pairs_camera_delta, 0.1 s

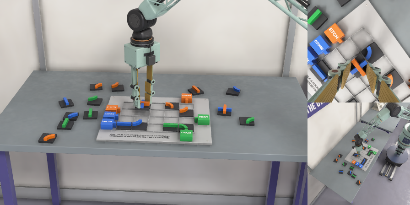R -45 -12 1910, 0 89 45, 76 -29 58, 46. Base. Camera 926, 0 -89 -45

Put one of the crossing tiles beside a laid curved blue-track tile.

position x=+0 y=+19 z=+9 grip=-10 | base forward=+0 left=+0 turn_left=+0.0
